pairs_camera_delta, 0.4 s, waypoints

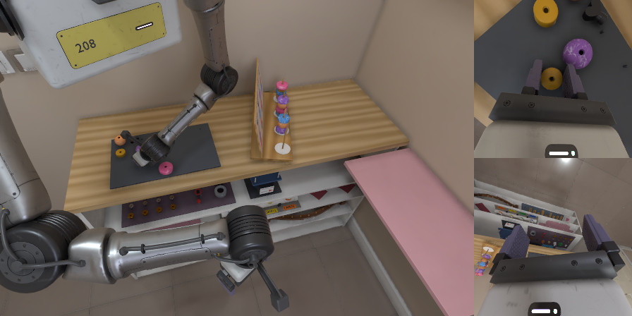R 18 239 582, -1 65 76, -73 52 -45, 94. L -376 -2 1056, -57 19 80, 56 -63 54, 37. Base. Camera 1679, 1 -65 -76

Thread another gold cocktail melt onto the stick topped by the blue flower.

R: position x=+0 y=+0 z=+0 | L: position x=+39 y=-41 z=-31 rotation rx=-0.1 ry=-1.3 rz=-1.5 grip=-3 | base forward=+0 left=+0 turn_left=+0.0
